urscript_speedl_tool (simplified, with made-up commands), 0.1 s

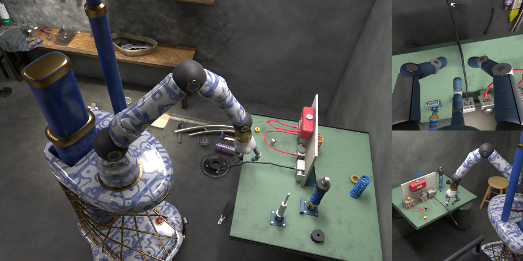R 209 1186 835, 17 98 7, 75 -17 64, 42, tips 0 -29 147, 25 14 146, -25 15 147. Base. Camera 1923, 0 77 64, 100 0 0

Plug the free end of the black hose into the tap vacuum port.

speedl(in_tool([0.067, -0.041, 0.027, 0.48, 0.28, -1.07]), a=5)
rq_move(180)
set_thumb([0.000, 0.000, 0.000])
set_index([0.000, 0.000, 0.000])
set_middle([0.000, 0.000, 0.000])
set_base([0.000, 0.000, 0.00])
